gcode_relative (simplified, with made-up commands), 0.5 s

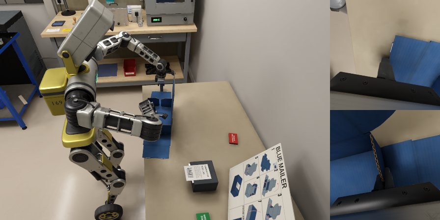R 395 -80 17, 31 -7 -95, -24 -97 0, 3. L 482 324 14, 0 -1 -100, -23 -97 1, 0. Base. Camera 276 -885 945, 14 72 -68, 98 -19 0

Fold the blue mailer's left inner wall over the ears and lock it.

T1 G91 G1 X0.0 Y0.0 Z0.0 A0.0 B0.0 C0.0 S0.4
T2 G91 G1 X-3.0 Y-15.1 Z38.8 A-16.5 B4.2 C-0.6 S0.0
